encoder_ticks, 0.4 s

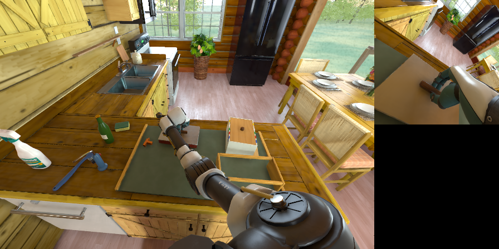R joints 41 12 56 -16 -68 43, 621 -411 904, 0 0 -100, 69 -72 0, 12, tips 15 32 124, 23 60 125, 6 60 125, -10 40 64, -21 39 58. Torso joints 406. Base. Head -36 40. Camera 66 -54 1518, 61 -45 -65, -59 -81 0
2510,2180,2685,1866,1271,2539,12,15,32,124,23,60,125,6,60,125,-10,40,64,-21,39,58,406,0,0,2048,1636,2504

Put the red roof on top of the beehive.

2514,2186,2732,1876,1224,2521,0,17,49,118,22,51,122,6,52,122,-10,40,60,-20,40,54,406,0,0,2048,1638,2504
